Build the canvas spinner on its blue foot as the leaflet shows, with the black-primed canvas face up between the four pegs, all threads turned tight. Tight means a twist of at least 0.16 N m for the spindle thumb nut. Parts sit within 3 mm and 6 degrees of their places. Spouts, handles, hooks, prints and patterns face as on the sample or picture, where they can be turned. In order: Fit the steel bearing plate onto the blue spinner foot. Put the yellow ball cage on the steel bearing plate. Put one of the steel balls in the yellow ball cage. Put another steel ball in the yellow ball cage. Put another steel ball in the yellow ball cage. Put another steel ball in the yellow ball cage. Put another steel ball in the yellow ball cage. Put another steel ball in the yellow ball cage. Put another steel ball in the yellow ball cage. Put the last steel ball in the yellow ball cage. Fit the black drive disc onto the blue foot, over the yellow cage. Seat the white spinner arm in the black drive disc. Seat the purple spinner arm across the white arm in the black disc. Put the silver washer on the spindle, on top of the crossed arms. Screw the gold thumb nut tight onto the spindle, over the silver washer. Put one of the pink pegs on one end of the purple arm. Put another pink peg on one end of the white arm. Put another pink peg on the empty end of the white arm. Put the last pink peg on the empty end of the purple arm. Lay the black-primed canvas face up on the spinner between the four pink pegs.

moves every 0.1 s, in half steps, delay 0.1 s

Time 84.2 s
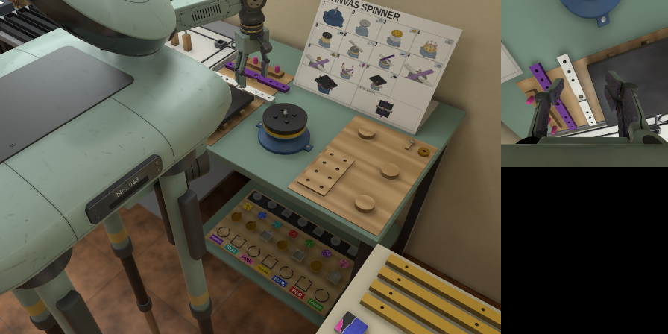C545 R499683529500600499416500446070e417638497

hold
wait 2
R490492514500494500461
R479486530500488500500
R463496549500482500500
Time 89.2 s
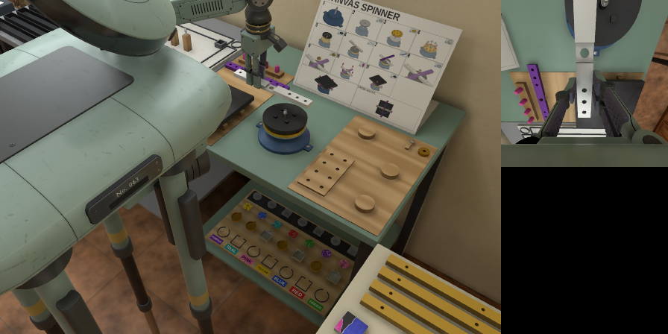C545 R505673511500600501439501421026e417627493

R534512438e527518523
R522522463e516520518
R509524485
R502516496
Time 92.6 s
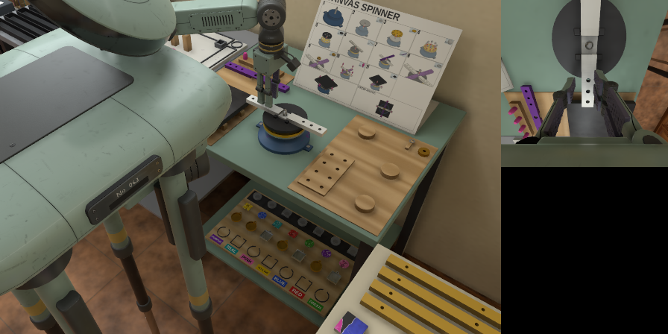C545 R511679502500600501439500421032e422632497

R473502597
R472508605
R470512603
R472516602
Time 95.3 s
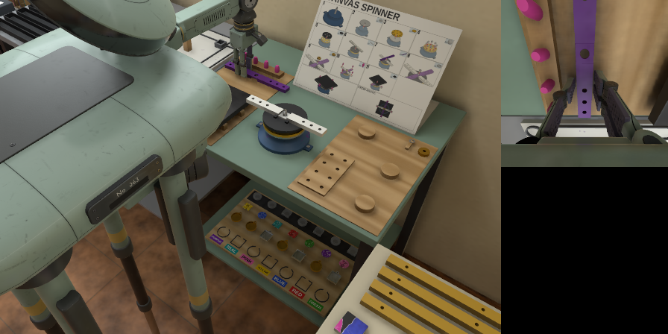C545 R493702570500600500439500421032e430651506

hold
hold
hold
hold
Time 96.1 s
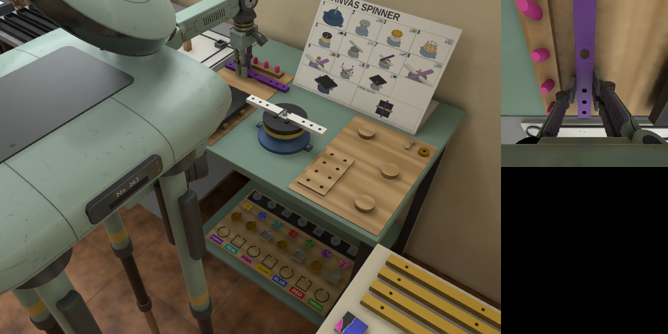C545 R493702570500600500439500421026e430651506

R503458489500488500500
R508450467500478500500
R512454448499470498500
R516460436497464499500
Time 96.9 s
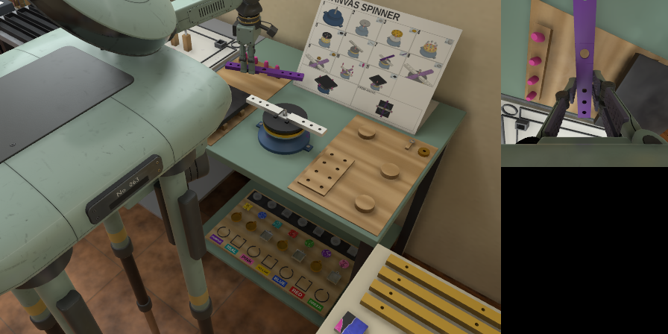C545 R498687550500600501474501403026e424641502

R520478426497464499500
R520478426497462499500
R519480425497464499500
R519482422499464498500
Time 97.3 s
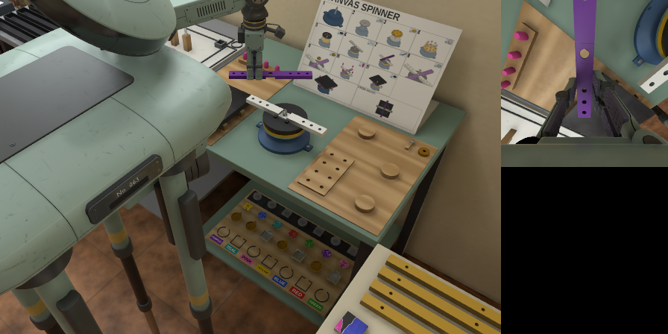C545 R502682534500600501502501400026e420636498

R519484425500464500500
R520484426498464501500
R519484425497464499500e500484493
R519486425499464498500e502498499
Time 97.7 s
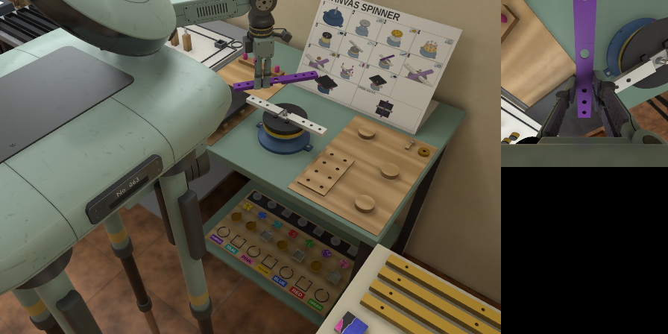C545 R506679517499600501528501404026e419629495

R519488422499462498500e504494500
R520490423498464501500e509500506
R519490425498464501500e513496506
R520492426499464498500e514492503
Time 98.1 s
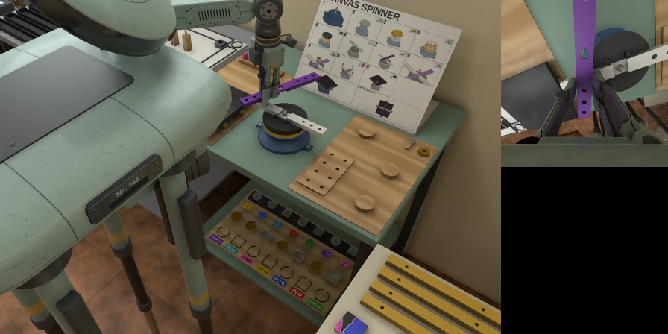C545 R509676500499600500554501416026e420628495

R520494426499464498500e520498509
R518502427500466500500e523504514
R516510436498468501500e526514519
R511518458497478499500e517516515
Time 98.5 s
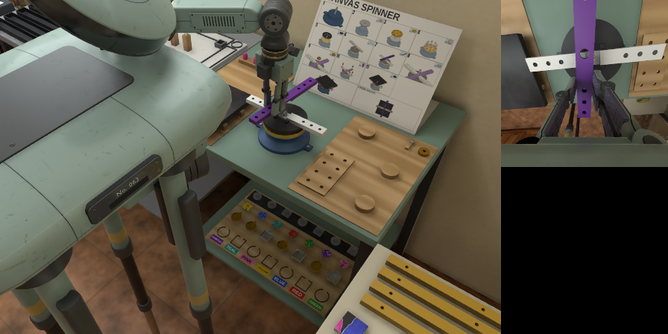C545 R513676484499600501574501433026e424627496

R504522483499490498500e505514508
R501516497500496500500e499506503
R500506500500498500500
hold
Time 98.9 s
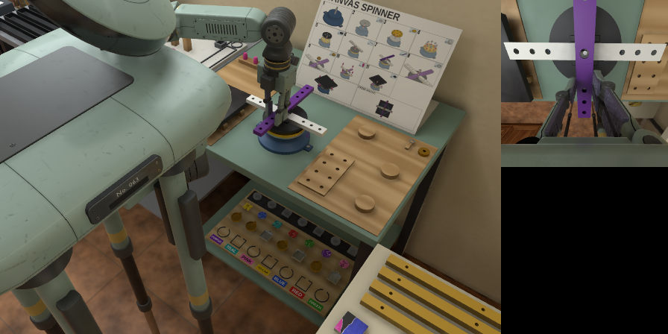C545 R514680480499600500579501439026e427629499

hold
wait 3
R500510500
R500518500500502500500
R500518500
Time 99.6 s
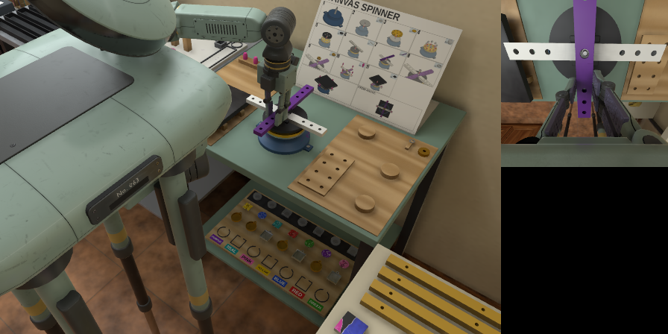C545 R514680480499600500579500439026e427630499

R500514500
R500512500
R500510500
R500506500
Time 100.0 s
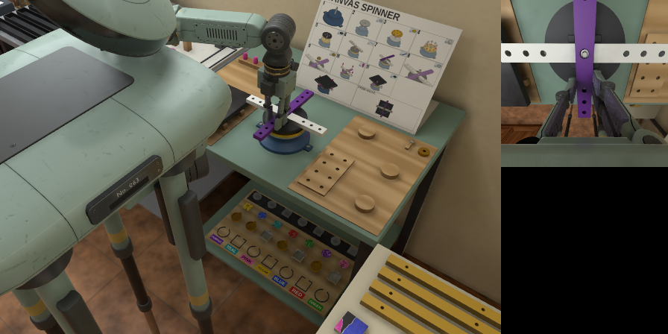C545 R514684480499600500579500438026e427631499

hold
hold
hold
hold
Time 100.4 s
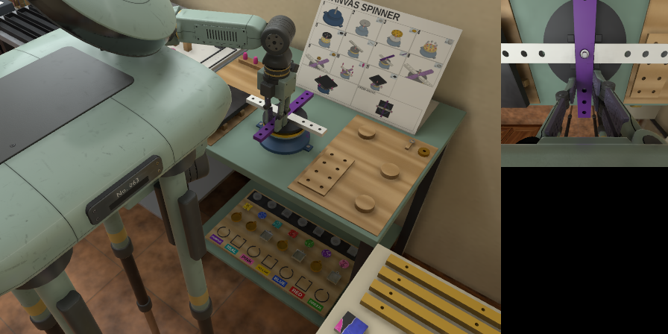C545 R514685480499600500579500438026e427631499

R500500500500500500510
R500500500500500500506
hold
hold
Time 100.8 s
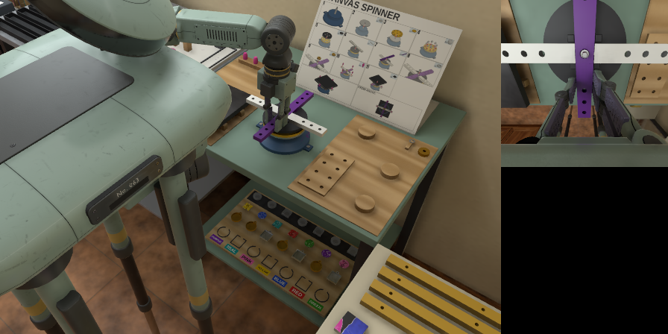C545 R514685480499600500579500438030e427631499

hold
hold
R503482501500500500490
R507466500
R533464500
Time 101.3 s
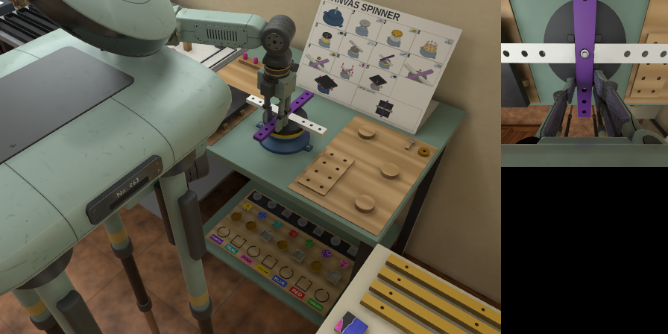C545 R514683480499600500579500438028e427631499

R561476499e564482516
R585486501e596506532
R598496502e607514532
R604504501e606504519
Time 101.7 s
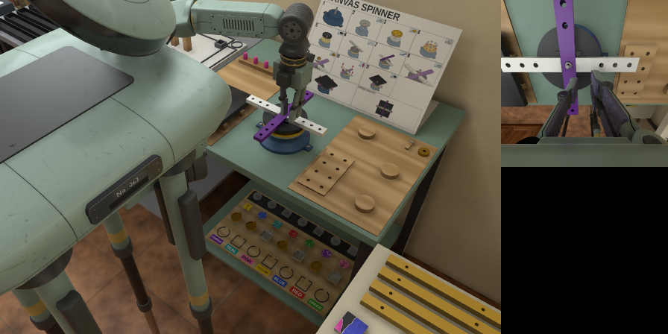C545 R526677480499600500579500438022e440628502

R604508501e603496506
R606510500
R607512501
R604514501
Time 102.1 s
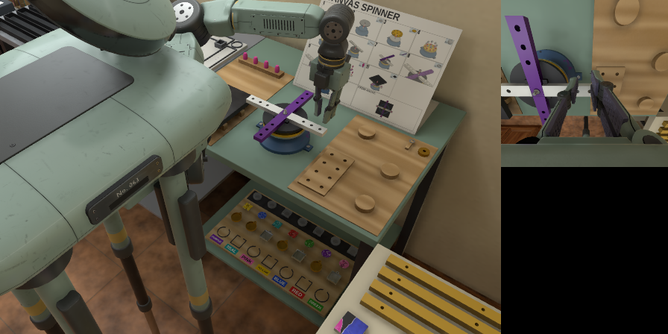C545 R549679480499600499579501438022e464629505

R604516503
R603520502
R603522502
R603522502
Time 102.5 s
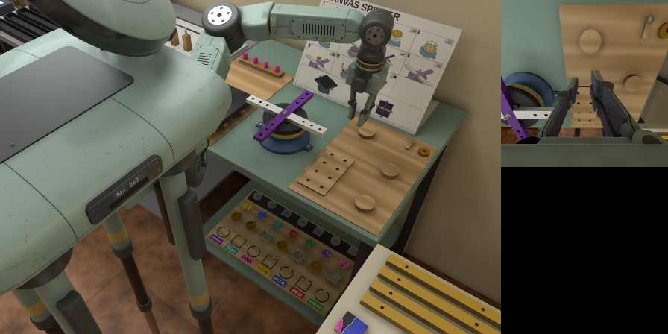C545 R572682480498600499579501438022e485630501

R603524502
R601528503
R601530503
R591534502502498496500
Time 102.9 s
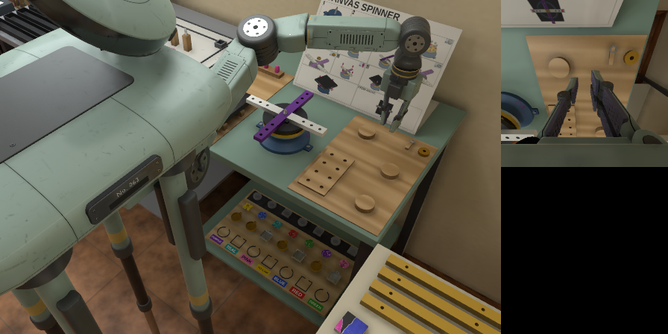C545 R594687480498600499579501438022e506635493

R574536501
R546536502
R519532504
R505520504
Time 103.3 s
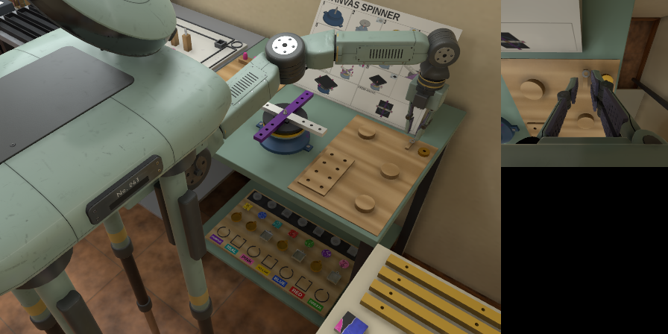C545 R610695480499600500579501439022e520642484

hold
hold
hold
hold
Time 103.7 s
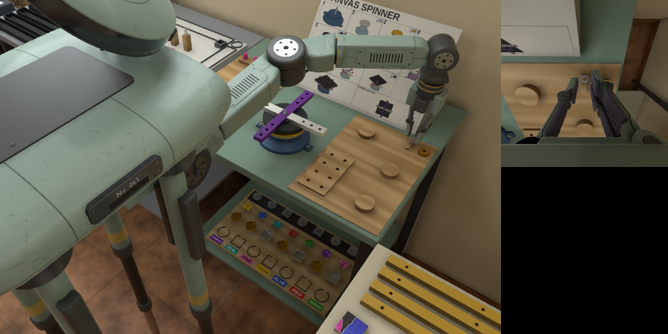C545 R610697480500600500579500439022e520643484

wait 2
R500512500
R500524500
R500524500
R500514500
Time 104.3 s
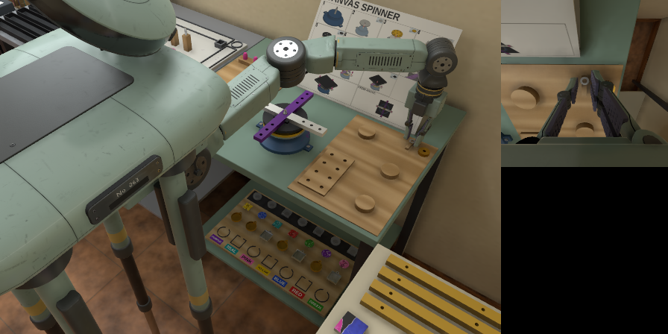C545 R610700480500600500579500439022e520644485

R498506501
hold
hold
R500500500500500500487
hold
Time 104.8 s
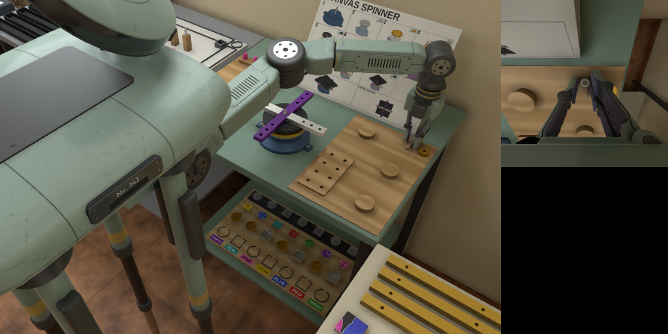C545 R610702481500600500579500439022e520645485

hold
hold
hold
hold
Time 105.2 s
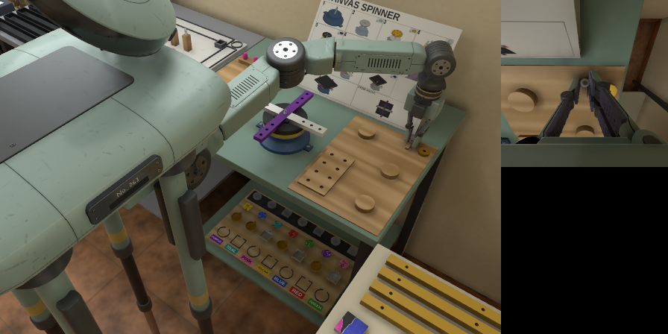C545 R610702480500600500579500439014e520645485

R500500500500500500495
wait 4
R496480500
R487458501
R460446504
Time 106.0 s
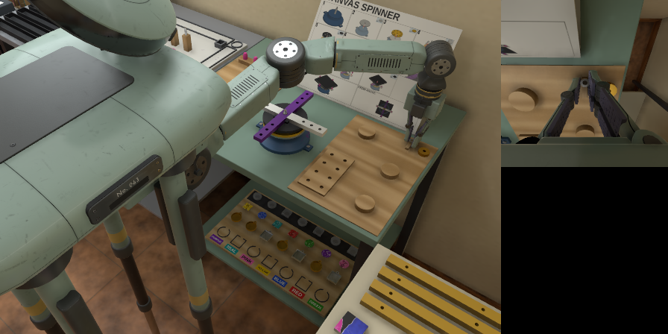C545 R610700481500600500579500439013e520644485

R432446508
R409452510
R402460509
R398466510
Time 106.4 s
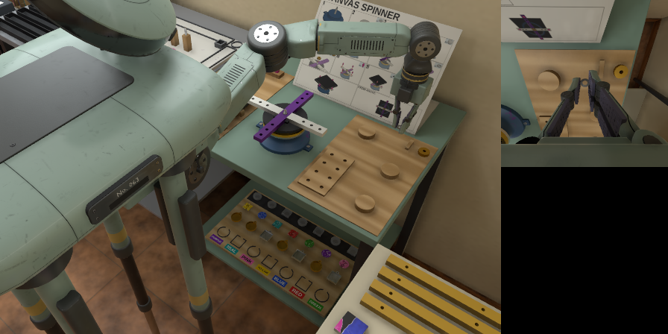C545 R597689482501600501579500439013e507636493

R395468509e406482538
R392470509e403484533
R393474510
R393476510
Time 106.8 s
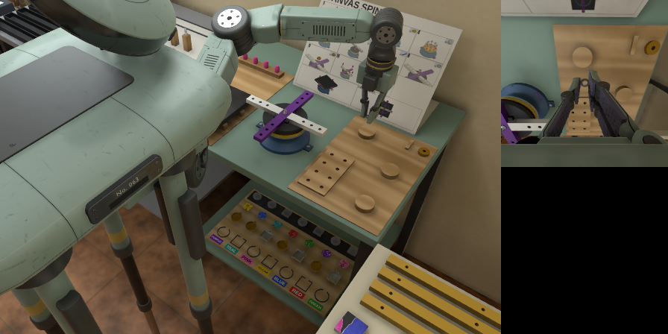C545 R574682484501600501579500439013e485631501

R393480510
R393482510
R391484511
R390486510
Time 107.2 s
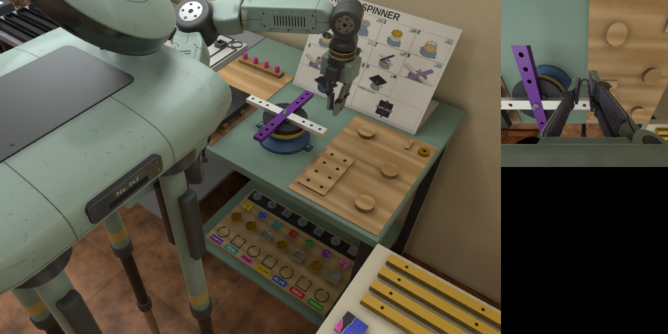C545 R551677487501600501579500439013e463628504

R393490510
R402498509
R420508508
R448520504
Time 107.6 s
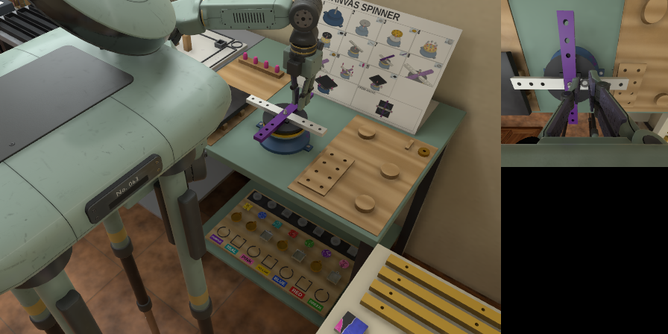C545 R528675489501600501579500439013e440629503

R478526502
R494518501
hold
hold
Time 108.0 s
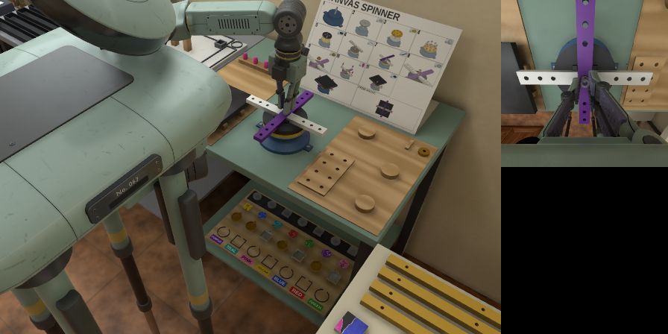C545 R521679490500600500579500439013e433632502

hold
hold
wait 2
R500508500
R502514499e500512504
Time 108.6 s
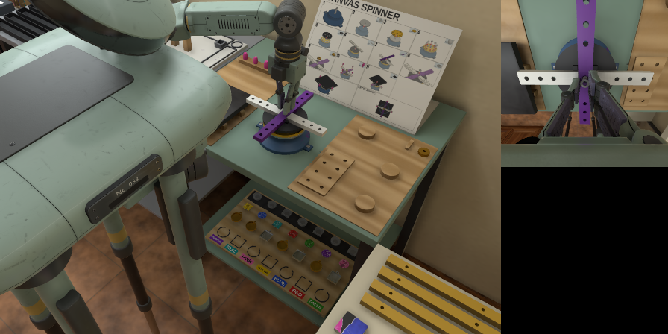C545 R521679490500600500579500439013e433632502

R502516499
R500512500
hold
hold
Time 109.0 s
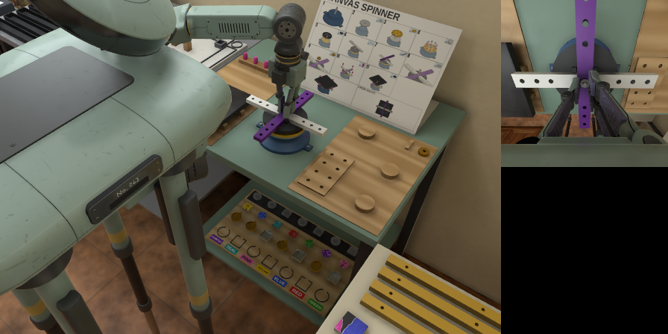C545 R521682490500600500579500439013e433634503

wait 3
R500500500500500500510
R500500500500500500508
hold
hold
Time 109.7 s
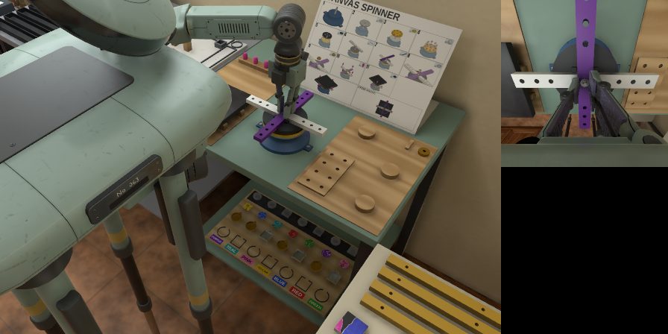C545 R521682490500600500579500439019e433634503

hold
hold
R502484499500500500516
R506468499
R529468494500498500500
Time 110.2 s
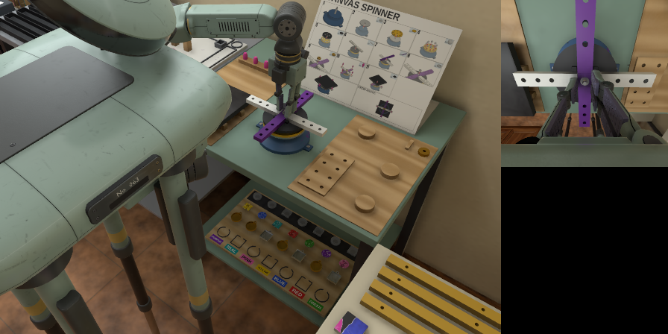C545 R522680490500600500579500439025e433633503

R555480489
R580494485500496500500
R595500483500494500500
R605504479500494500500
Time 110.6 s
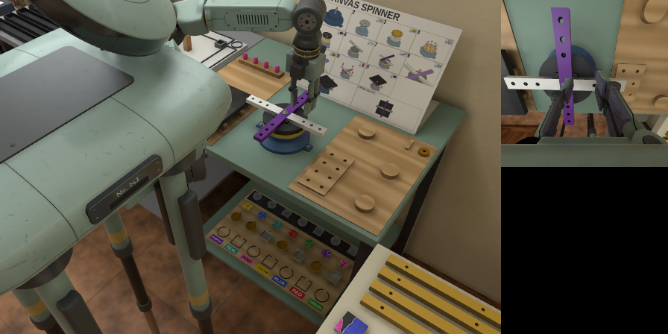C545 R535676487500600500581500441037e444629503

R607508478e609502505
R605512479502496499500e611530508
R605516479501494497500e610534502
R603518480501494497500
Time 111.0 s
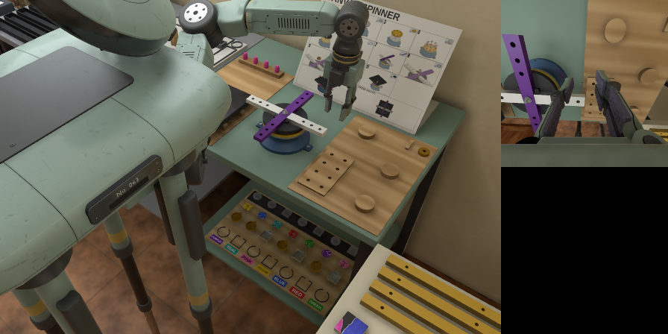C545 R558678482499600500583501444037e469629504

R602518481502494499500
R605518479502494499500
R603520480499494498500
R602524481499496498500
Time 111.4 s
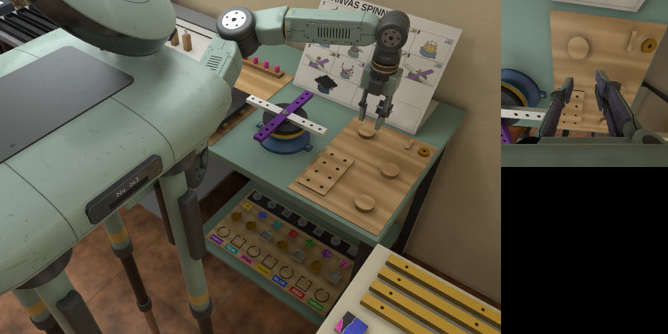C545 R580682478499600500585501448037e491632500

R603526480501496497500
R602528481501494497500
R600532482501494497500
R593538482502496499500
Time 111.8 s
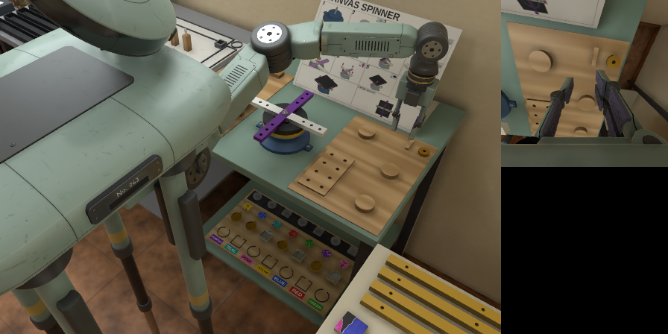C545 R602687473499600499587500451037e512636490

R576540485502496499500
R549540491
R522536498
R507522503
